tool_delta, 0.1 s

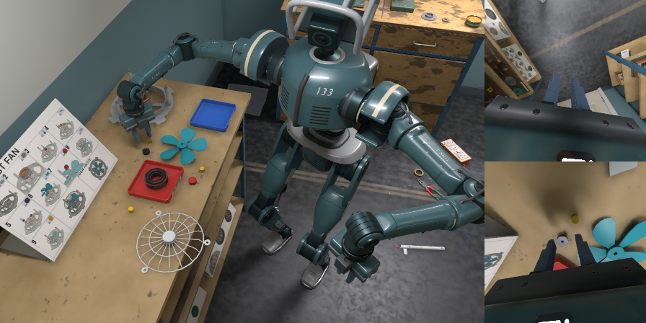R -380 1000 1006, 0 100 0, 78 -1 62, 37. L 241 916 430, 0 100 0, 60 0 -80, 20. Base. Camera 1065, -1 75 66, 100 2 0

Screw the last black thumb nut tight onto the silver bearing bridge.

R482490515500500477500 L500500500 B500500500
